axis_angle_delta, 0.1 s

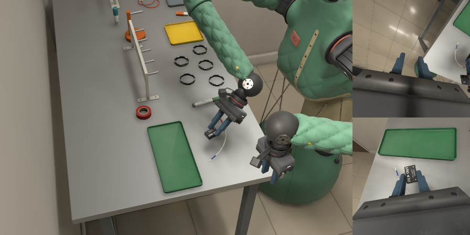R 666 226 872, 70 13 -71, 19 -98 0, 29. L 658 553 1007, -1 0 -100, 7 -100 0, 34. Camera 1183 1107 2021, -26 -63 -73, -92 39 -1

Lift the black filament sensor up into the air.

right position: 0.9 -3.6 1.8; rotation: 0.02 0.01 1.00 15.0; gripper: 0.0
left position: 0.6 -5.3 -2.4; rotation: 0.01 -0.12 0.99 4.1; gripper: 2.8
